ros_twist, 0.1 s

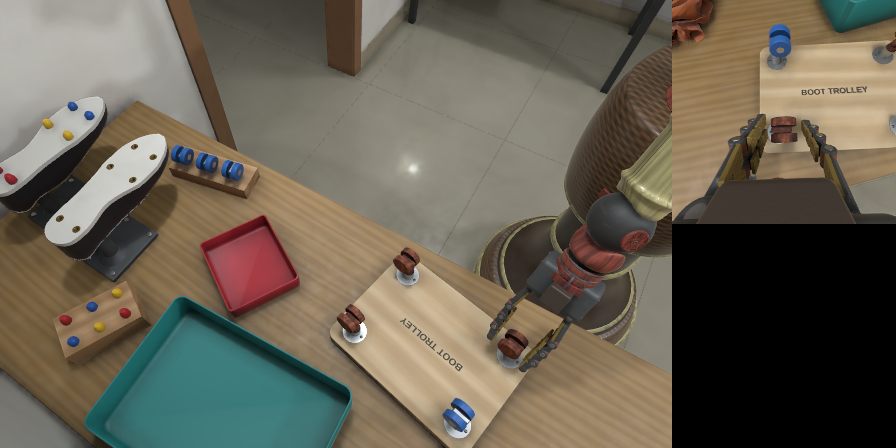R 622 110 78, 46 10 -88, 21 -98 0, 56. Base. Camera 987 147 881, -26 -44 -86, -83 56 -3

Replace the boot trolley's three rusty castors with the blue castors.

twist: {linear: {x: 0.001, y: 0.000, z: 0.010}, angular: {x: 0.00, y: 0.00, z: 0.00}}
gripper: {position: 0.056}
cmd_vel: {linear: {x: 0.000, y: 0.000}, angular: {z: 0.00}}
